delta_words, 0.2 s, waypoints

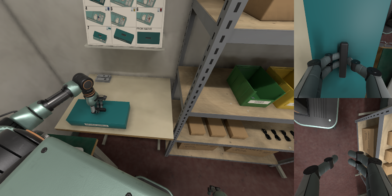R 304 718 -12, 11 98 15, 20 -17 96, 24, tips 0 -21 146, 12 20 146, -12 20 147. L -309 609 425, -1 100 2, -8 2 -100, 12, tips 0 15 144, 12 -14 145, -12 -13 145. Base. Head 22 50. Camera 1492, 0 76 65, 100 0 0

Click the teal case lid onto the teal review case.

R left 1 up 1 away 3 tipaway 0 open 1t500500499i500501500m500500500 L down 13 near 3 tipnear 1 close 12t500474487i500521491m500521491 B500500500
